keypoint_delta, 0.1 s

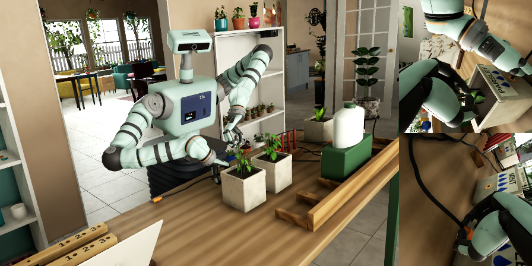R 47 527 1063, 14 97 -22, 85 0 53, 0, tips 14 28 91, 16 43 92, 6 38 53. L 103 386 1064, 30 87 -38, 74 4 68, 0, tips 15 -29 91, 16 -46 92, 5 -36 63. Base. Camera 564, -3 29 96, 100 9 0

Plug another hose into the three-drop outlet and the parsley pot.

R502501499500499499500499499t501506498i501495497m500500500 L478538476511492492510493493t500496500i500502500m500500500 B500500500
